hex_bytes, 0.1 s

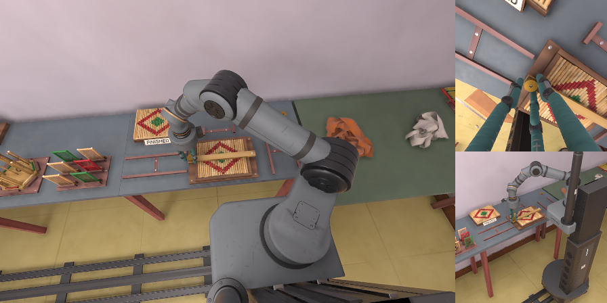R -162 806 420, 0 100 0, 17 0 98, 36. Base. Head -6 61. Camera 861, 0 87 49, 100 0 0

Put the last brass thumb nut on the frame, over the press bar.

7F180F7B2800800800B8F800800800800800
